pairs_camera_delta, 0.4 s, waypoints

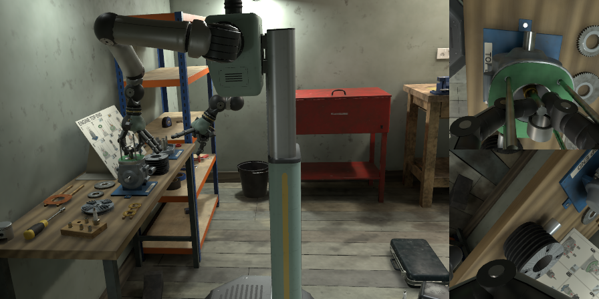R -157 -7 1812, -56 82 14, -61 -29 -74, 126, tips 0 -69 145, 23 -40 42, 0 110 122, -23 -40 39. L -361 7 1637, -7 97 21, -99 -9 8, 4, tips 0 26 147, 23 -104 127, 0 4 137, -23 -104 128. Base. Camera 596, -5 -96 -27

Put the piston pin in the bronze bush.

R: position x=+0 y=+0 z=+0 index index_x=+0 index_y=+32 index_z=-20 middle middle_x=+0 middle_y=+0 middle_z=+0 ring ring_x=+0 ring_y=+35 ring_z=-20 | L: position x=+2 y=+4 z=+1 rotation rx=-0.1 ry=-1.1 rz=+2.3 grip=-4 thumb thumb_x=+0 thumb_y=-9 thumb_z=-2 index index_x=+0 index_y=+0 index_z=+0 middle middle_x=+0 middle_y=+9 middle_z=-6 ring ring_x=+0 ring_y=+0 ring_z=+0 | base forward=+0 left=+0 turn_left=+0.0
